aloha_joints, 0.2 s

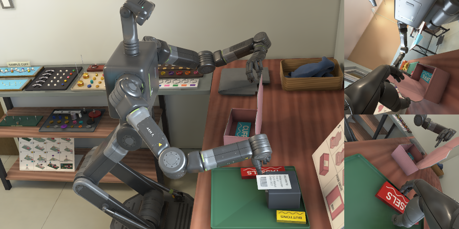R joints 52 41 -39 72 91 -85 -83, 529 -264 31, 14 1 -99, -10 100 0, 62, tips 15 8 124, 24 86 125, 6 85 125, -10 40 66, -22 39 60. L joints 58 30 -20 66 111 -104 -97, 524 186 193, 18 -60 -78, 51 73 -45, 50, tips 15 -14 124, 24 -80 126, 7 -80 125, -10 -40 66, -21 -39 60. Torso joints 271. Base. Camera 488 -1522 1083, -18 83 -52, 98 15 -10
[1.009, 0.531, -0.350, 1.154, 1.931, -1.808, -1.700, 0.52, 0.015, -0.014, 0.124, 0.024, -0.080, 0.126, 0.007, -0.080, 0.125, -0.010, -0.040, 0.066, -0.021, -0.039, 0.060, 0.915, 0.722, -0.688, 1.262, 1.580, -1.475, -1.441, 0.65, 0.015, 0.008, 0.124, 0.024, 0.086, 0.125, 0.006, 0.085, 0.125, -0.010, 0.040, 0.066, -0.022, 0.039, 0.060, 0.271, 0.000, 0.000, 0.000]

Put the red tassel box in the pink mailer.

[1.009, 0.531, -0.350, 1.154, 1.930, -1.808, -1.701, 0.53, 0.015, -0.015, 0.124, 0.024, -0.080, 0.126, 0.007, -0.080, 0.125, -0.010, -0.040, 0.066, -0.021, -0.039, 0.060, 0.917, 0.727, -0.685, 1.247, 1.583, -1.482, -1.459, 0.64, 0.015, 0.008, 0.124, 0.023, 0.085, 0.125, 0.006, 0.085, 0.125, -0.011, 0.040, 0.066, -0.021, 0.040, 0.059, 0.271, 0.000, 0.000, 0.000]
